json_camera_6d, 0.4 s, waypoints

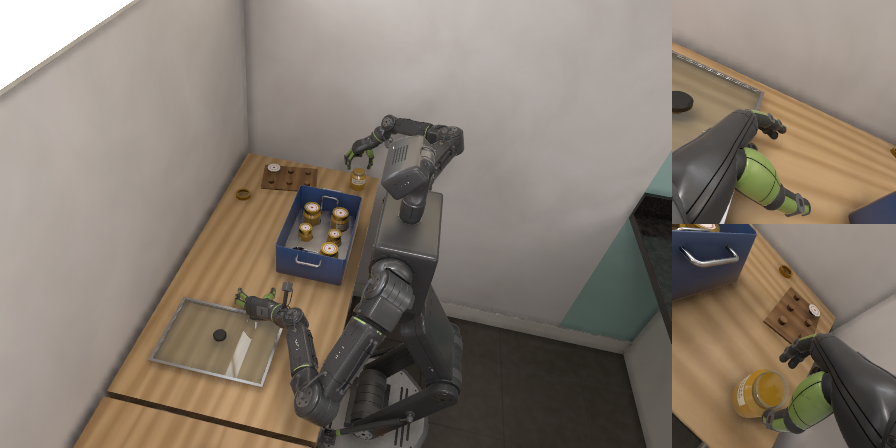R 97 -240 2107, -9 73 67, -99 -4 -10, 66, tips 15 8 125, 24 90 126, 6 89 125, -10 40 65, -21 39 59. L -255 218 1641, -18 -29 94, 98 -5 17, 90, tips 15 6 124, 23 -99 125, 6 -99 125, -10 -40 66, -21 -39 60. Base. Camera 1348, 9 -73 -68
{"right": {"position": [0.097, -0.240, 2.107], "rotation": [0.045, 0.677, -0.734, -0.995, -0.037, -0.095], "gripper": 0.066, "thumb": [0.015, 0.008, 0.125], "index": [0.024, 0.090, 0.126], "middle": [0.006, 0.089, 0.125], "ring": [-0.010, 0.040, 0.065], "little": [-0.021, 0.039, 0.059]}, "left": {"position": [-0.255, 0.218, 1.641], "rotation": [0.004, -0.956, -0.294, 0.984, -0.048, 0.172], "gripper": 0.090, "thumb": [0.015, 0.006, 0.124], "index": [0.023, -0.099, 0.125], "middle": [0.006, -0.099, 0.125], "ring": [-0.010, -0.040, 0.066], "little": [-0.021, -0.039, 0.060]}, "base": [0.000, 0.000, 0.000]}

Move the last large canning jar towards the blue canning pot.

{"right": {"position": [0.096, -0.224, 2.122], "rotation": [0.046, 0.678, -0.734, -0.995, -0.036, -0.095], "gripper": 0.070, "thumb": [0.015, 0.004, 0.125], "index": [0.024, 0.089, 0.125], "middle": [0.006, 0.089, 0.126], "ring": [-0.010, 0.040, 0.066], "little": [-0.021, 0.040, 0.059]}, "left": {"position": [-0.255, 0.218, 1.641], "rotation": [0.004, -0.956, -0.293, 0.984, -0.049, 0.171], "gripper": 0.090, "thumb": [0.015, 0.007, 0.124], "index": [0.023, -0.099, 0.125], "middle": [0.006, -0.099, 0.125], "ring": [-0.010, -0.040, 0.065], "little": [-0.021, -0.039, 0.060]}, "base": [0.000, 0.000, 0.000]}
